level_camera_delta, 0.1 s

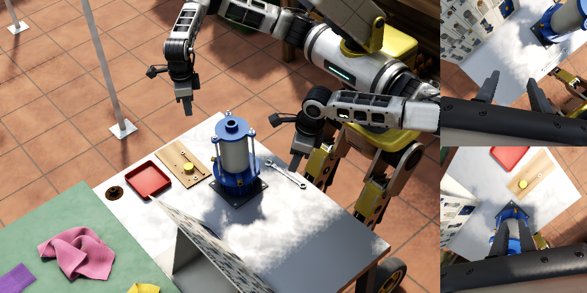R -200 1111 1242, 1 100 0, -9 0 100, 18. L 85 1101 1009, -25 97 7, 26 0 96, 50. Base. Camera 1438, -7 71 70, 100 10 0

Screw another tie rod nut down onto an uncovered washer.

R471533529500460501500 L500500500 B500500500
